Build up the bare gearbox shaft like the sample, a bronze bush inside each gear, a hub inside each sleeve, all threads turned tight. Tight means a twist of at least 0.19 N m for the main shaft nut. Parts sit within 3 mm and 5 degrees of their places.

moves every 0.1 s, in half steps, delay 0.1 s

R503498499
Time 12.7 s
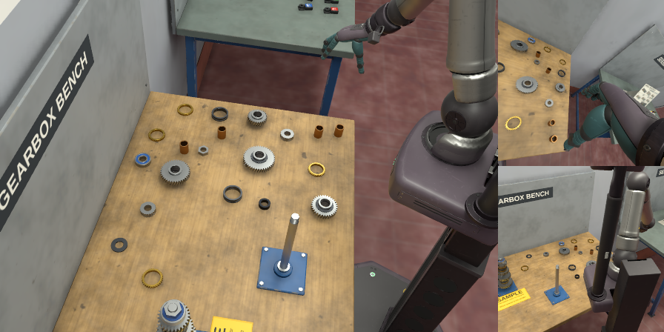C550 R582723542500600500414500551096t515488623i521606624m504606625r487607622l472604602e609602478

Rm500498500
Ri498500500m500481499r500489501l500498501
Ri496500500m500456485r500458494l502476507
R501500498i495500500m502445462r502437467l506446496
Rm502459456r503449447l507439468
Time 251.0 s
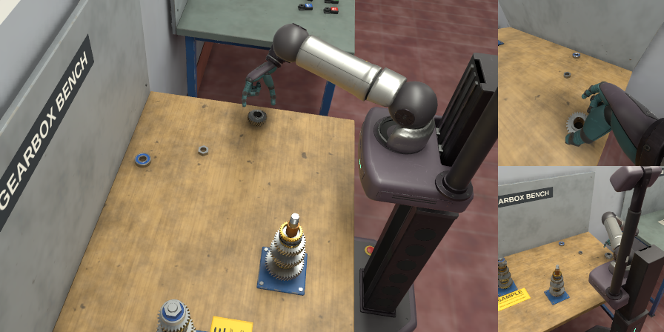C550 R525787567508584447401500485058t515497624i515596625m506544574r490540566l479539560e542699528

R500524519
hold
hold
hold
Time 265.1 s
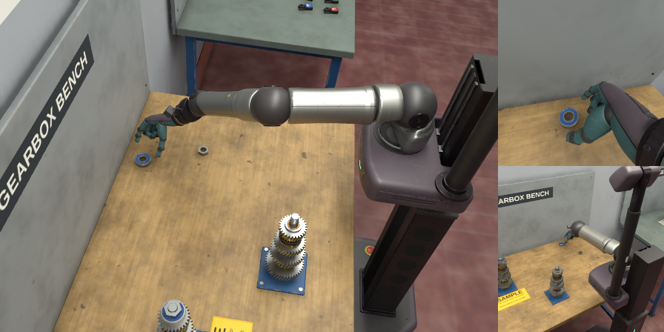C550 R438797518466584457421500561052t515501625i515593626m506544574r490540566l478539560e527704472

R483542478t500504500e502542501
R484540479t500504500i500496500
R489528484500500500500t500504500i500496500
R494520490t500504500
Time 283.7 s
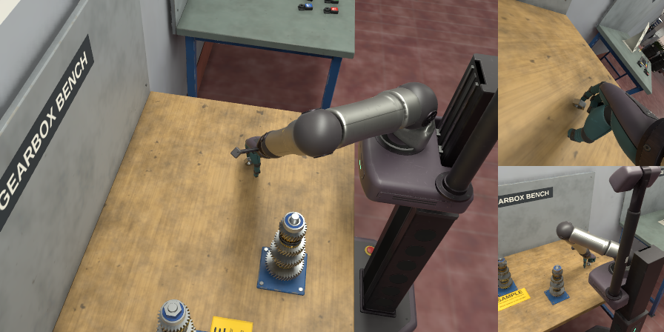C550 R522801508500600500471500596043t515507625i515587625m507544574r490540566l479539560e547681429

hold
R503500499
R501498510
R498498520
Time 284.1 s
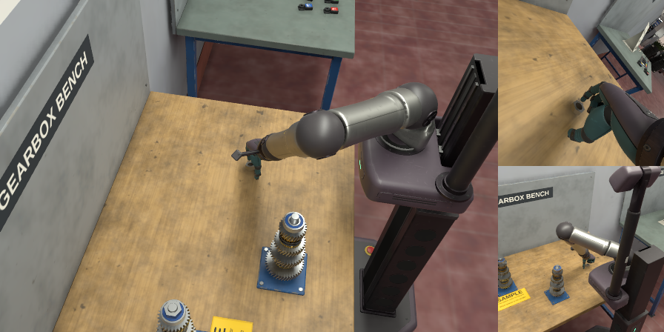C550 R522801506500600500470500596043t515507625i515587625m507544574r490540566l479539560e548681428

R495498525
R494498526
hold
hold
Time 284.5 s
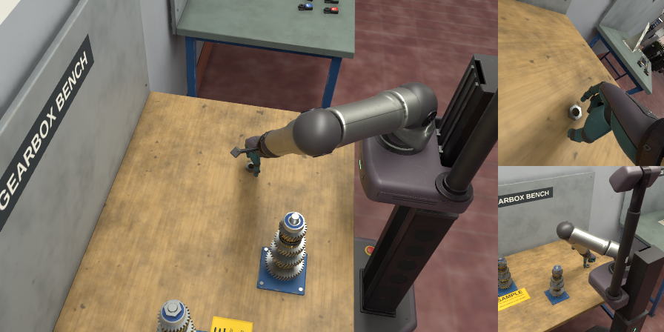C550 R521801509500600500471500596043t515507625i515587625m507544574r490540566l479539560e546681430

hold
hold
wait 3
R502504504t500504500i500494500
R502510504
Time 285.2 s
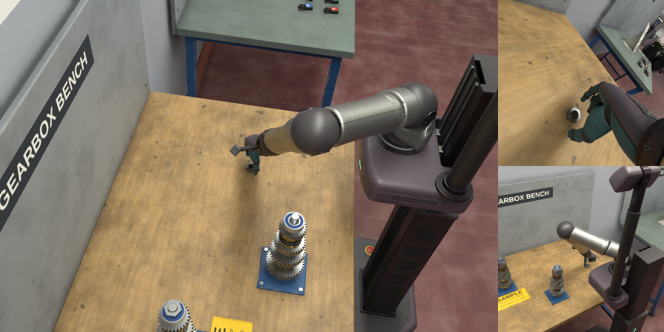C550 R521801511500600500471500596043t515507625i515586625m507544574r490540566l479539560e546682431

R502516504t500504500i500494500
R501520503t500503500i500495500
R502520501t500503500i500495500
R502518501t500503500i500495500
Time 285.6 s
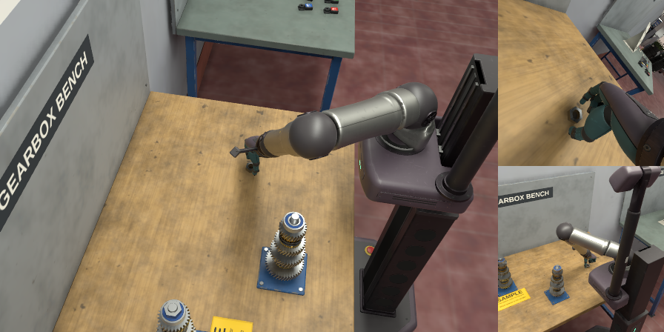C550 R521803511500600500471500596034t515512625i515579625m507544574r490540566l479539560e545684430

R502514501t500503500i500495500
Rt500504500i500495500
R502504501t500504500i500495500
Rt500505500i500496500
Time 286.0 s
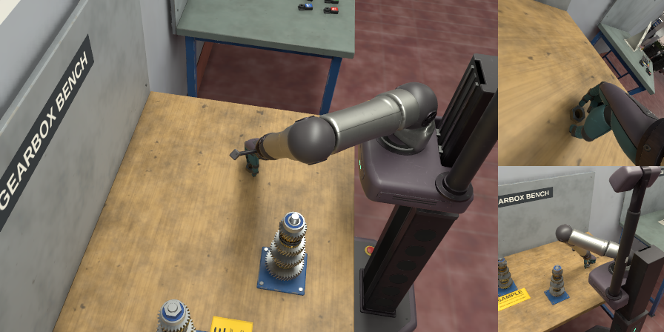C550 R521806511500600500471500596027t515516625i515572625m507544574r490540566l479539560e545687429

Rt500505500i500496500
Rt500505500i500496500
Rt500505500i500495500
Rt500505500i500495500
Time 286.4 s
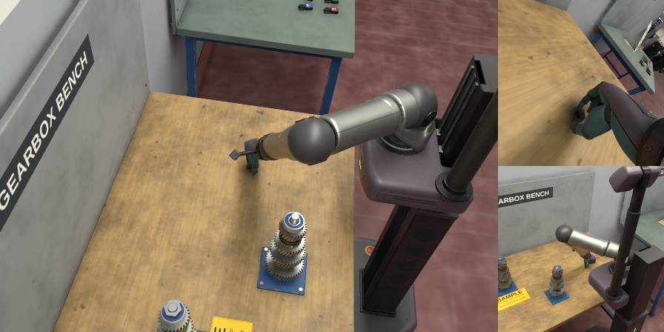C550 R521806511500600500471500596019t515521625i515568625m507544574r490540566l479539560e545688429

Rt500501500i500499500
Rt500505499i500496499r500500499l500500499
Rt501509498i501491498m500500497r500500497l500500497
Rt501512497i502488497l501500497
Rm500500497r500500497
Rt501513497i502487496m500500497r500500497l501501497
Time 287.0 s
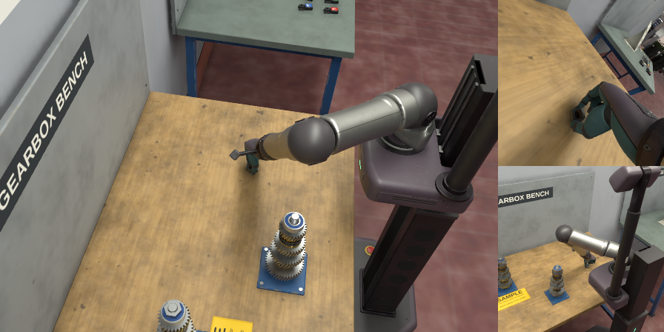C550 R521806511500600500471500596016t515524624i515566626m507544571r490540563l479539557e545688429

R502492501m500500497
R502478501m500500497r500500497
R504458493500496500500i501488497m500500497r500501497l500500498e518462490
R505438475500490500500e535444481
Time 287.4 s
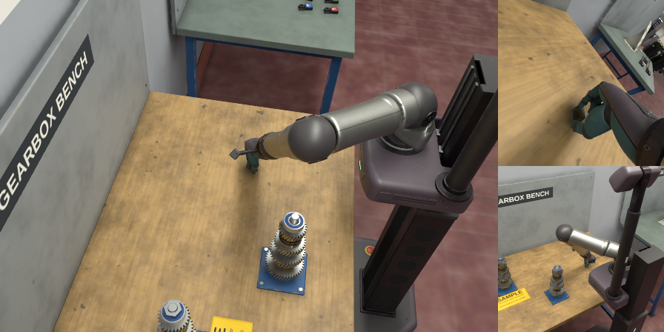C550 R521804511500600500471500596016t515524624i516566625m507544568r490540560l479540554e545686430

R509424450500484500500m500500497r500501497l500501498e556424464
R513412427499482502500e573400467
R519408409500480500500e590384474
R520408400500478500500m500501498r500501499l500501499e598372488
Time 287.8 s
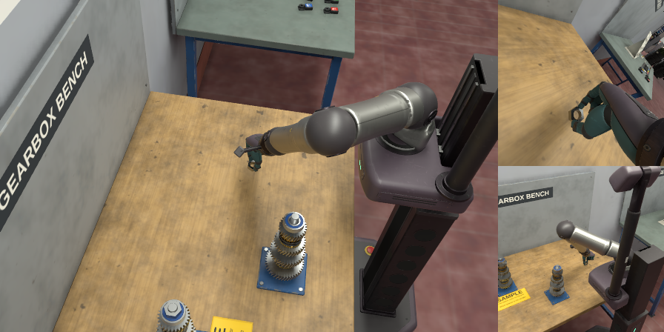C550 R522792502500600500463500593006t516530623i516559624m507544565r490541557l479541552e552676425

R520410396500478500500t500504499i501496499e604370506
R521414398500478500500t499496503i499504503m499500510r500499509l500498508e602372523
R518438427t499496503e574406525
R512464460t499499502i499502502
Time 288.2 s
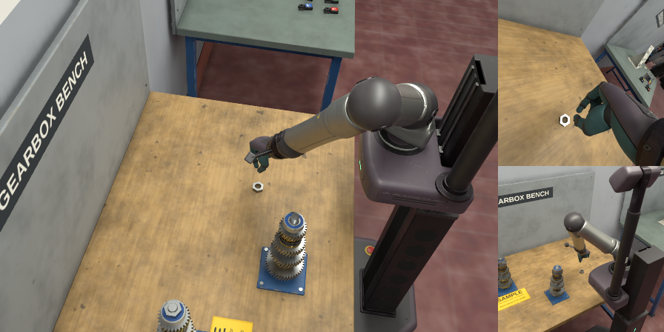C550 R525778486500600500452500588001t515534623i516557624m506543569r490540561l478540556e569655424

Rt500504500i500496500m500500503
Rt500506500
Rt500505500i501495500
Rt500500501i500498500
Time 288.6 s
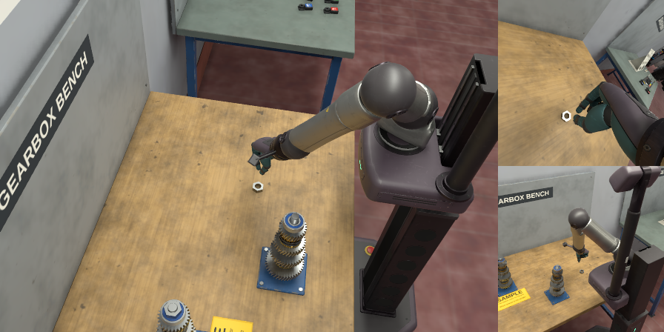C550 R526775482500600500450500587000t515537624i516554625m506543574r490540566l478539560e574648426

R505510508500504500500t500485500i499518500
R507524516500508500500t500472500i499530500
R510544527500512500500t500472499i499528500
R512562535500516500500i500518499
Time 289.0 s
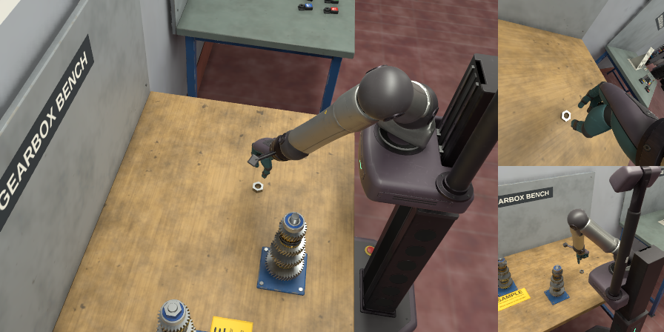C550 R526777484500600500452500588025t515519625i515575626m506543574r490540566l478539560e573650426

R510570538500518500500
R504572537500516500500
R500562528499512502500
R499548518
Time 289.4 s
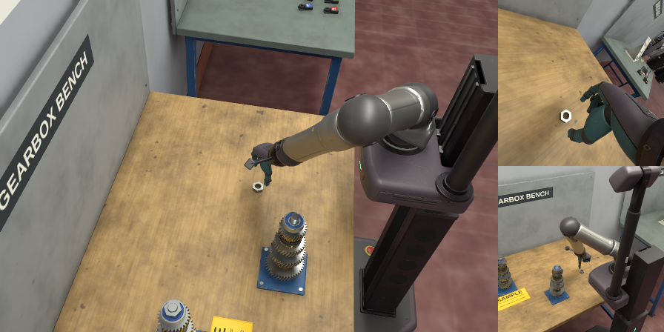C550 R527788489500600500460500592043t515507624i515586625m506543574r490540566l478539560e565663421

R500530507
hold
hold
hold
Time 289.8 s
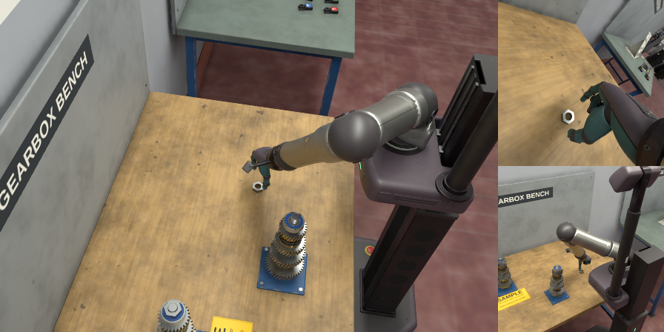C550 R527793490500600500462500593043t515507624i515586625m506543574r490540566l478539560e562671418

R501500503
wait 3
R502510501t500507500i500494500
R501522503
R501538503i500494500
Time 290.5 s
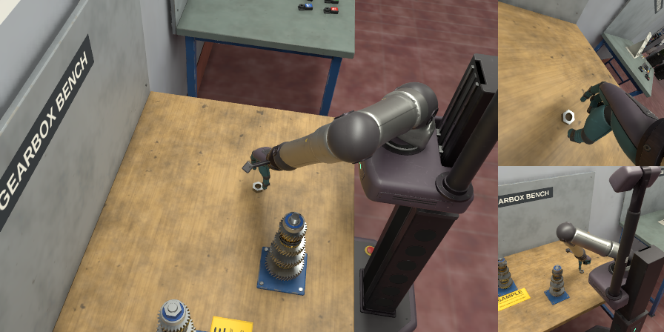C550 R526794491500600500462500593042t515508624i516585625m506543574r490540566l478539560e562672418

R501548503t500504500i500495500
R501550503t500504500i500495500
R502546501i500496500
R502536501t500504500i500496500
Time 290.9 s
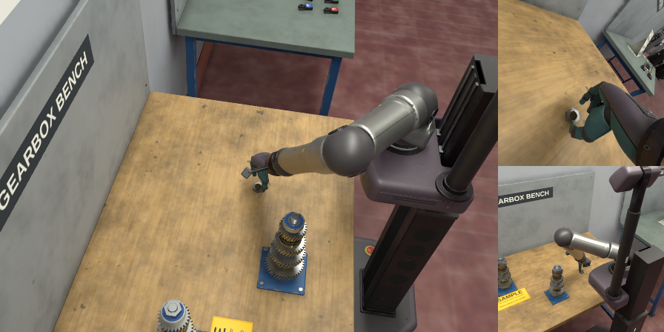C550 R526801491500600500462500593031t515515624i516577625m506543574r490540566l478539560e560680415

R502526501t500504500i500496500
Ri499496500
Rt500504500i500496500
Ri500496500
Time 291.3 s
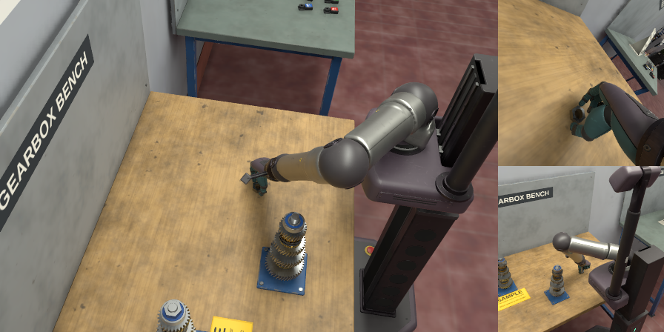C550 R526806491500600500462500593024t515519624i515573625m506543574r490540566l478539560e560687414

Rt500503500i500496500
Rt500503500i500496500
Rt500503500i500496500
Rt500504500i500496500
Rt500502500i500497500
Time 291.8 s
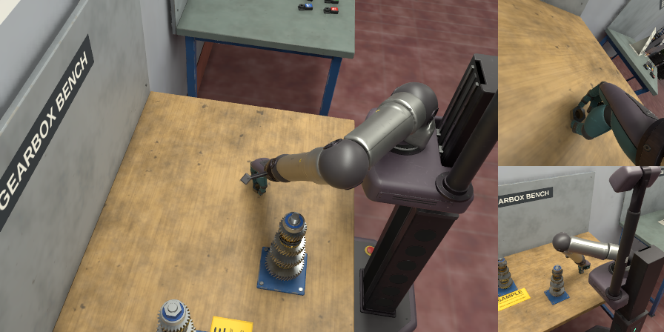C550 R526806491500600500462500593017t515523624i515568626m506543574r490540566l478539560e560687414

Rt500510498i501490497m500500498r500500498l501500498
Rt501517496i502483495m500500497r500500497
Rt502519495i503482494m500500497l501500497
Rt502520494i503481494m500500497r500500497
R502490501m500500497r500500497l501500497
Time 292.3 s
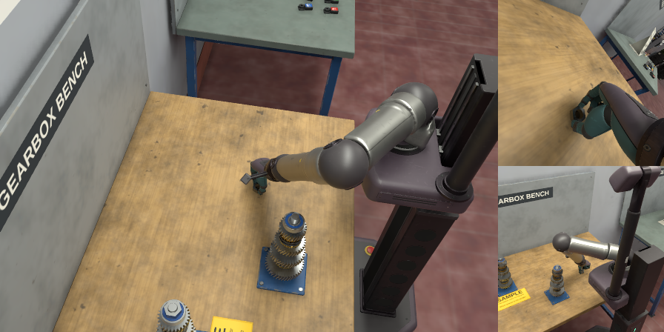C550 R526806491500600500462500593015t515524624i516566625m506543572r490540563l479539558e560687414

R502474501m500500497r500500497
R503448490500494500500t502519495m500500497r500500497l500500498
R507424472500488500500m500500497r500500497l500500498
R511404446500482500500
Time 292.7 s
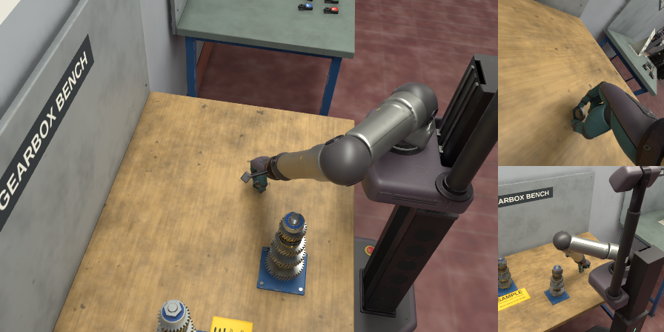C550 R526803491500600500462500592015t515525624i516566625m506544568r490540560l479539555e560683414

R515392428500478500500m500500497r500501498l500501498
R518386415500476500500e592346533
R518384411500474500500e595340556
R519382409500472500500m500501498r499501499l500501499e597340579
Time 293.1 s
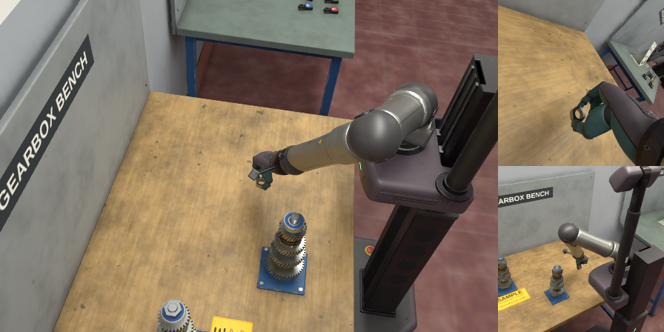C550 R528786480500600500452500588015t515525624i516566625m506544564r491541557l479540552e572663415

R519380413500470500500e598350598
R520376419498470499500e601362616
R522372427498468499500m500501500r500502499l500501499e602374635
R526370432498464499500e603390652
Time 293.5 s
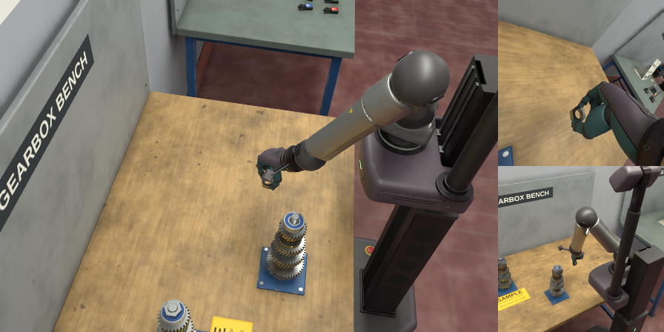C550 R530767466500600500438500579015t515525624i516566625m506545562r490542556l478541551e588638429

R530370434500460500500e598406665
R533380424500456500500
R534398407500454500500
R537420387500456500500
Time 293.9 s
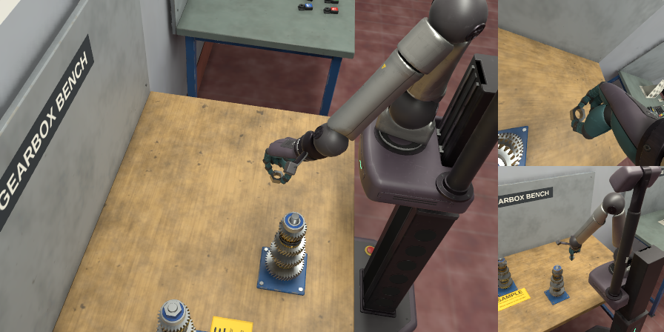C550 R535747454500600500423500564016t515525624i516566625m506545563r490543556l478542551e605622454

R535442370500458500500
R535462367500460500500
R531482374500464500500
R526498397500470500500
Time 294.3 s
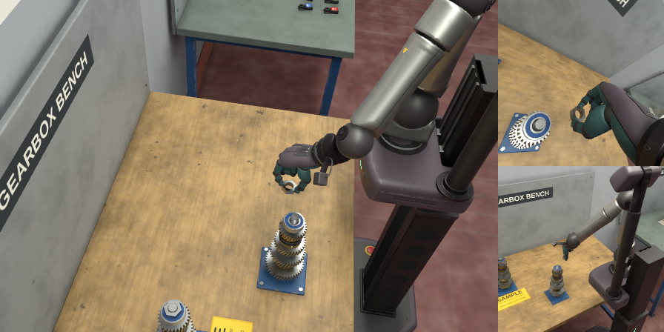C550 R540735435499600500410499544016t515525624i516566625m506545563r490543556l478542551e611619465

R518512427498478499500
R511516458498486499500
R506512482498492499500
hold
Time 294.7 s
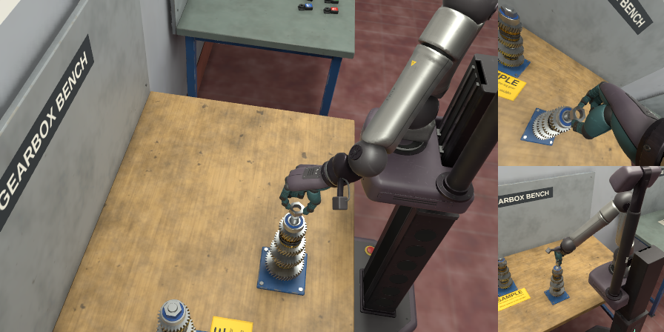C550 R543736420500600500405500531016t515525624i516566625m506545563r490543556l478542551e610620460

hold
hold
R499506502
R496512502
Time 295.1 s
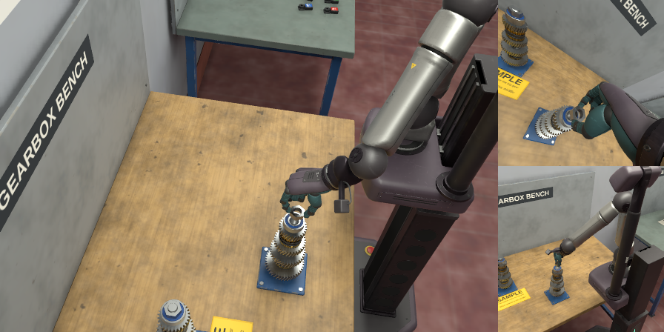C550 R543737419500600500404500529016t515525624i516566625m506545563r490543556l478542551e610620459

R496518502
R498520503
R501520503t503520495i502481494
R501518503500502500500
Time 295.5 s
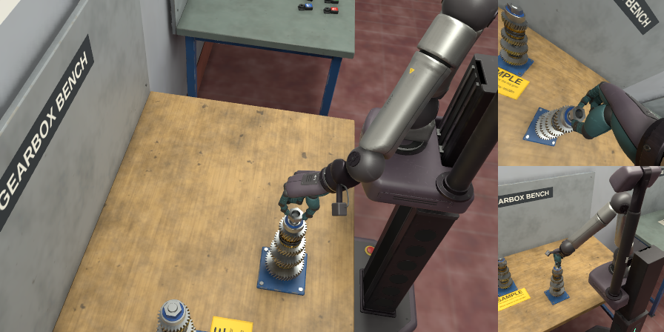C550 R543740419500600500404500529016t515525624i516566625m506545563r490543556l478542551e610621456

R501512503499516502500
R501506503500530500500
R502502501500542500500
R502502501500548500500
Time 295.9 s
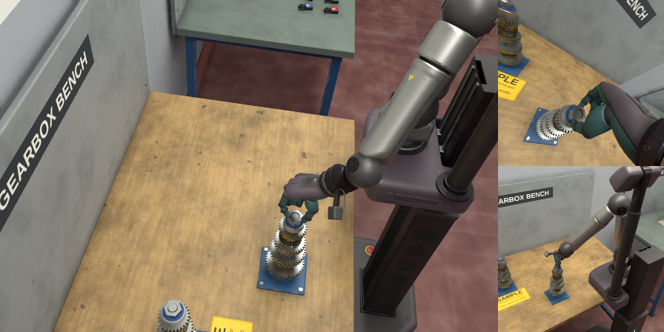C550 R543742420500600500407500538016t516525624i515566625m506545563r490543556l478542551e609622452

R502502501500550500500
R502500501500550500500
R501500503500550500500
R501500503500550500500e496518460
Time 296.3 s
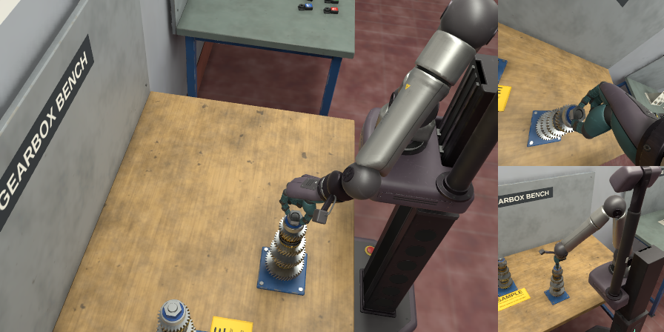C550 R543742420499600500421500561016t516525624i515566625m506545563r490543556l478542551e608624447

R501502503500550500500
R502502501500548500500
R502502501500534500500
hold
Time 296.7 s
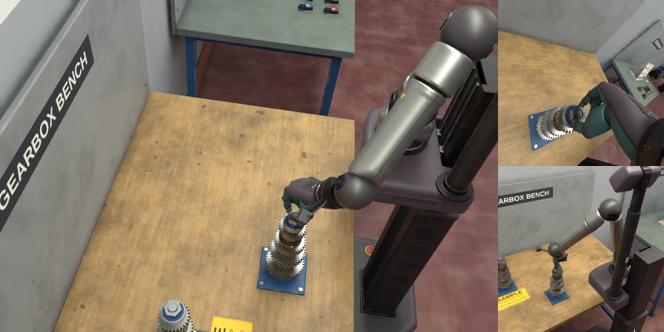C550 R543742420499600500441500580016t515525624i515566625m506545563r490543556l478542551e607626441

hold
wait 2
Rt501510498i501490498
R503504499t501500500i500499500
R511506490t500498500i500502500
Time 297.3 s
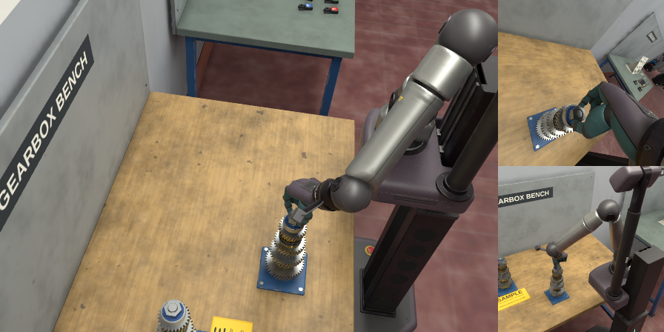C550 R543742420499600500445500583016t515525624i515567625m506545563r490543556l478542551e606627440

R524506479t500496500i500504500
R542504481498500499500t500490500i501510500m500499503r500499502l500499501
R556502484t500485500i501515499m500499506r500496504l501498505
R561500480i501511499r500499505l500499504
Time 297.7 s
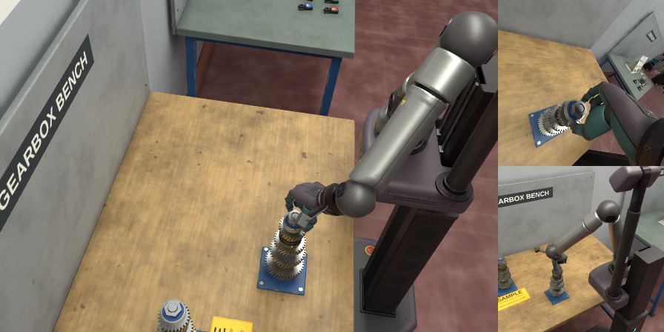C550 R546743417499600500445500584030t515518624i515582626m506545564r490542557l478541551e607628439

R553500466i500505499m500500506r500499503l501498504
R527498451m500500505r500501504l500499504
R501500443i500495500m500499505l501499504
R471498450i502492501r500501503
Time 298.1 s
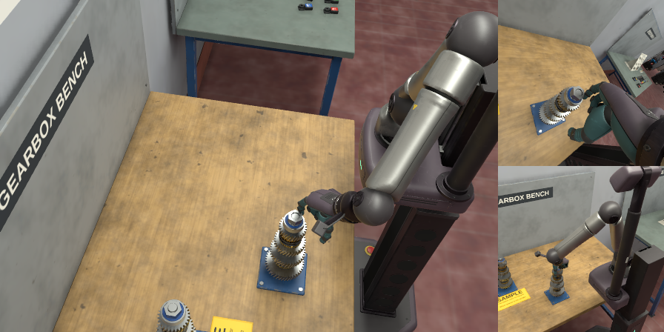C550 R554743412500600500446500584046t516508624i513595624m506544572r490541562l478539557e610628439

R448498467500498500500i504491501r500500502
R436500499i504497501l500500501
R442500531r500499501
R468500553i502505501r500499501
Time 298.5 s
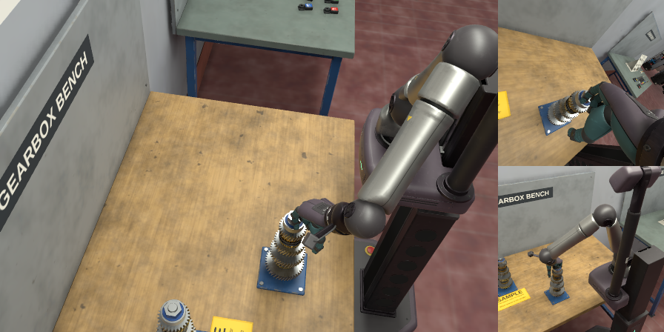C550 R547743406500600500446499584038t516508624i516580625m506543574r490541565l479539559e607631434

R495498564i500507500
R525498556i499507500
R547498542i499507500
R559498510i498502500
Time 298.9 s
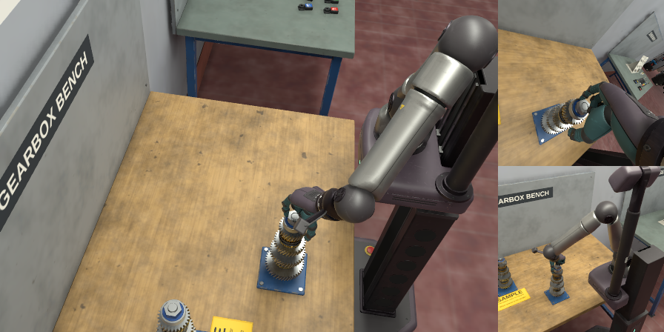C550 R545743415500600500445500584042t515508624i518588625m506543574r490540566l479539559e606629437

R557498483i498498500
R536500459i498495500
R511500446i498494500
R482500448i499492500
